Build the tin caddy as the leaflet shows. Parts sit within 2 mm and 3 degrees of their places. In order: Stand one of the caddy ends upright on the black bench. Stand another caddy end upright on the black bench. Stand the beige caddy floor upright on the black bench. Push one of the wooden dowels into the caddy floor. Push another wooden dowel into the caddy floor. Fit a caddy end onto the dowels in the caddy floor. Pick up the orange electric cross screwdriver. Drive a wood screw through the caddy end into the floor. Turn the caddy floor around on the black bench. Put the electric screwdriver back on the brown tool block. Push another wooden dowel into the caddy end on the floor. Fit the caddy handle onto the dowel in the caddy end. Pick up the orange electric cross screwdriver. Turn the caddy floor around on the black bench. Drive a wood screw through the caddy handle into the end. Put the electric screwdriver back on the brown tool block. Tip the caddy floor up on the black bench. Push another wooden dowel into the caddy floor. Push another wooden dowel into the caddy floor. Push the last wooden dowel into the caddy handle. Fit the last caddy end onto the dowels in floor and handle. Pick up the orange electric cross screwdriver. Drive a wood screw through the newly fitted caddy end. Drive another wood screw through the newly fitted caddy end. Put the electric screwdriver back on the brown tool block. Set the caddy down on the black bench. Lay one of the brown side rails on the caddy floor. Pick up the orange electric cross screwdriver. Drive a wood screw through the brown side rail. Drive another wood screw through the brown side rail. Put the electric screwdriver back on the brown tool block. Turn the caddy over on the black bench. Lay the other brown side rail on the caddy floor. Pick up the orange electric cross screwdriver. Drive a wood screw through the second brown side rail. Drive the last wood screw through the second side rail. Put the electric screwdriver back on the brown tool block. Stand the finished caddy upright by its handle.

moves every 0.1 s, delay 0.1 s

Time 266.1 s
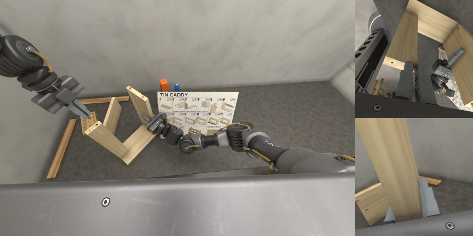C558 R452644350422500563563500578018e563619302 L422593312522597487554499584006e356519286

L516499489499512499500
L507511495499505499500
L502512499
L500508500
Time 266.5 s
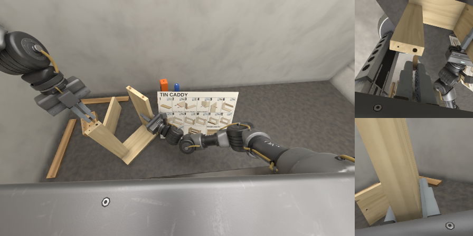C558 R453644350422500563563500578018e563619302 L426594308521596484563499578006e358518289

L500503500
hold
hold
hold
L500502500499500501500
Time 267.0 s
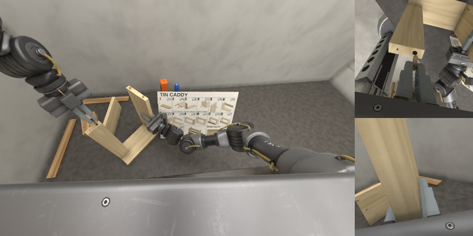C558 R453644350422500563563500578018e563619302 L426595308521597484563499578006e358519289

L500504500498500502500
L500506500498500502500
L500508500
L499508500499500501500
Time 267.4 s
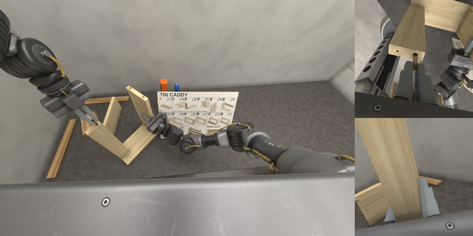C558 R452644350422500563563500578018e563619302 L426597308519597482563502578006e359519291

L499506500
L500503500500500500500
L500503500
hold
hold
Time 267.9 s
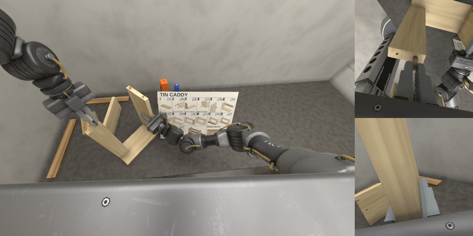C558 R452645350422500563563500578018e563619303 L426599308519597482563503578006e359520292

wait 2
L500504500
L500506500
L500509500
L500512500
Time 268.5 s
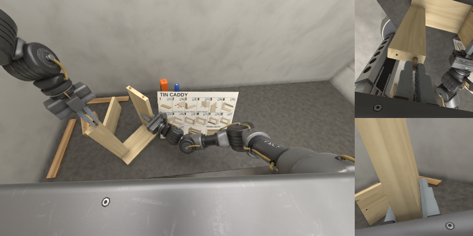C558 R453645350422500563563500578018e563619303 L426599309519597482563503578006e359521292

L500514500
L499516500
L499516500
L499515500
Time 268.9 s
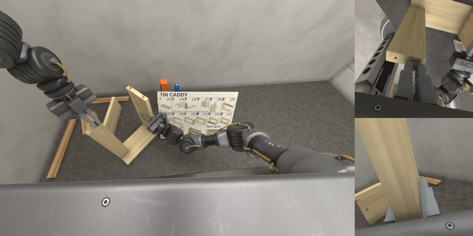C558 R452645351422501563563500578018e563619303 L426602309519597482563502578007e359522293

hold
hold
hold
L499505500
L499501500499500501511
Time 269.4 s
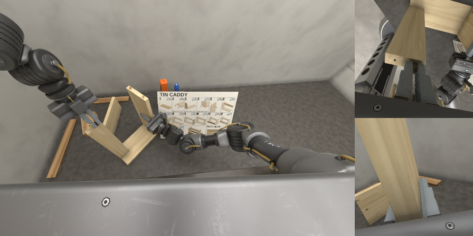C558 R452645351423501563563500577018e563619303 L426602309519597483563502578006e359523293

L499500500
hold
L500500500499500500500
L500499500e501495500
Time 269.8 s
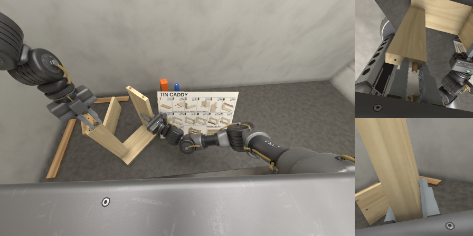C558 R453644350422501563563500578018e563619302 L426602308518597482563503578017e359522293

L500493501
L500485501500499499483
L502472500498494495500
L503465499495488490500
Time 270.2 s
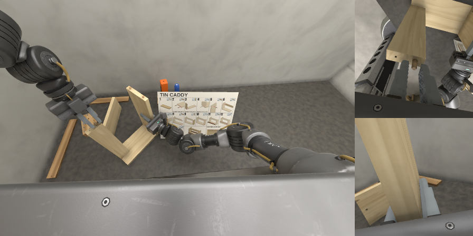C558 R452645350422501563563500578018e563619302 L426599308520596481562502578014e358520290

L502478499494483487500
L501498499493482486500
L501512499495487490500
L501516500498494495500
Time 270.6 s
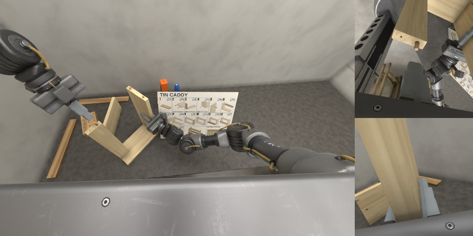C558 R453645350422501563563500578018e563619302 L427592308540590480544501590000e351526281

L501511500
hold
L500501500500500500500
L500500500
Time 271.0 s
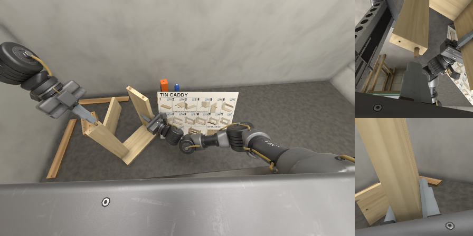C558 R452645350422501563563500578018e563619302 L427596308542589481541500591000e350528280

hold
L500501500
L500503500
L500506500
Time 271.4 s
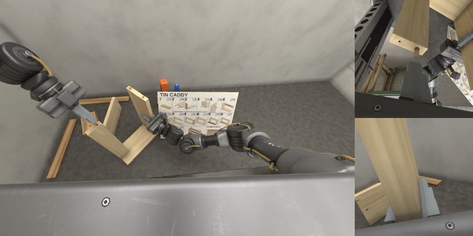C558 R452645350422501563563500578018e563619302 L427596308542588481541500591000e350528281

L500509500
L500511500
L500511500
L500514500
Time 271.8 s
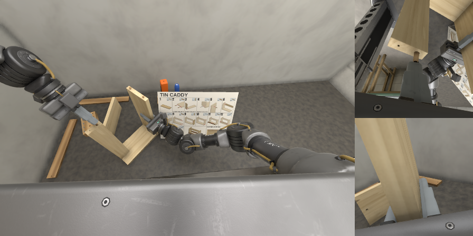C558 R452645351422501563563500578018e563619303 L427598308543588481541500591000e350530281

L500517500
L500516500499499500500
hold
hold
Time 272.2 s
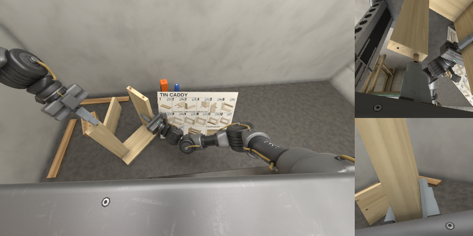C558 R452645351423501563563500577018e562620303 L427599309543588481541500591000e349531281

hold
L500514500
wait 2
L500507501e500499501
L500499502500500501540e501493500
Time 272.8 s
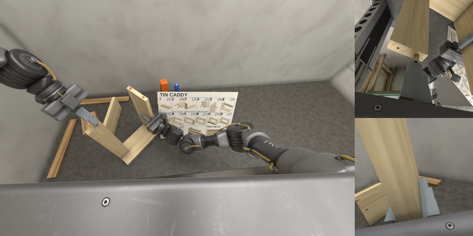C558 R452645351423501563563500577018e562620303 L427599309543588481541500591000e349530281

L499490509503502500540
L499483520507505499540
L497487540515511498539
L495497558522517499500
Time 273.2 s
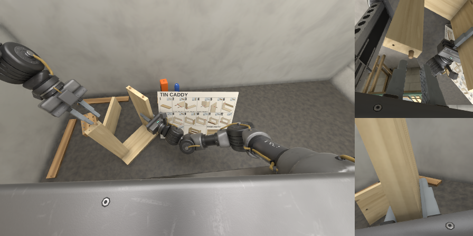C558 R453644350422501563563500578018e563619302 L427595313543589484545494589036e351526282

L490508569525521502500
L486516570525521505500e515497524
L481525566524521508500e515500523
L477533560523521511500e514505522
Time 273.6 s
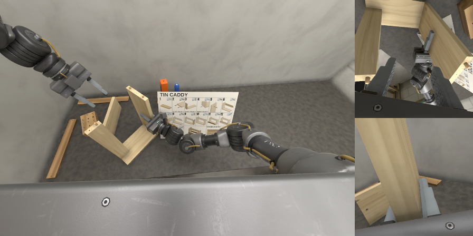C558 R452645350422501563563500578018e563619302 L423599339539592502568470567054e357526291

L474541554521521514500
L472547549519520515500
L471552542516520516500
L470556536513519517500
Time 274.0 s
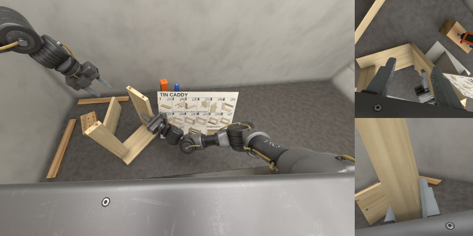C558 R453645350422501563563500578018e563619302 L413615361526595518589470535054e363532300

L470558530511518518500
L471559526509517518500
L473561520507515517500
Re500500499 L477559515506512514500e512539513
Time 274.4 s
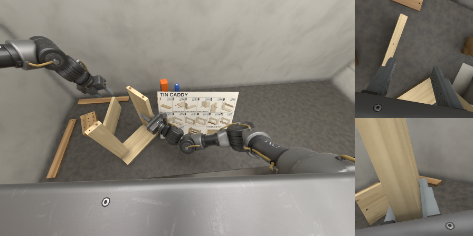C558 R453645350422501563563500578018e563619302 L402638373509596527599489508054e369543308

L485546508504508510500e507537507
L492532503e504527503
L498516501e502514501
hold
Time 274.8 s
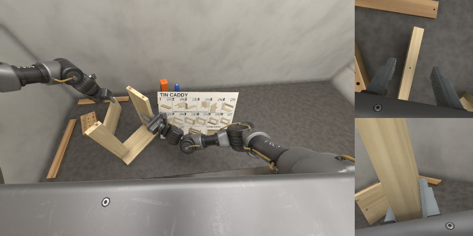C558 R453645350422501563563500578018e563619302 L397655376501595530600500499054e372554310

hold
hold
hold
L499506498
L498513498
